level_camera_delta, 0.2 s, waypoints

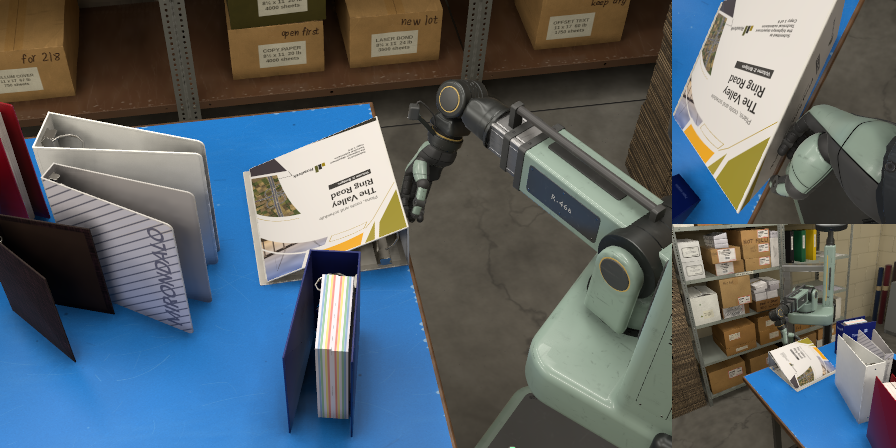R 127 1404 1248, -21 53 -82, -26 78 57, 30, tips 15 24 124, 21 67 124, 4 71 125, -12 72 122. Camera 2357, -1 75 66, 100 1 0

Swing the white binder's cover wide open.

R477500488500509500506t500498500i501508501m500500500r500500500
